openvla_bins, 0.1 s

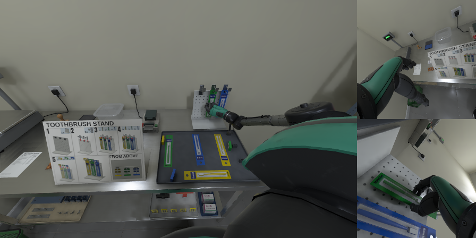R 223 -93 816, -4 -65 76, -100 2 -4, 28, tips 13 25 124, 24 68 126, 6 69 126, -10 43 56, -22 41 51. L -488 -6 192, -1 78 63, 52 54 -66, 96, tips 15 12 123, 21 -106 124, 4 -106 125, -13 -107 122, -28 -104 102. Base. Head -31 39. Camera 602, 0 -78 -63

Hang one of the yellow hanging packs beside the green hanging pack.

128 128 128 128 128 128 92 128 128 128 128 128 128 128 128 128 128 127 130 128 128 129 128 128 128 128 128 128 255 128 128 128 128 128 128 128 128 128 128 128 128 128 128 128 128 128 128 128 128
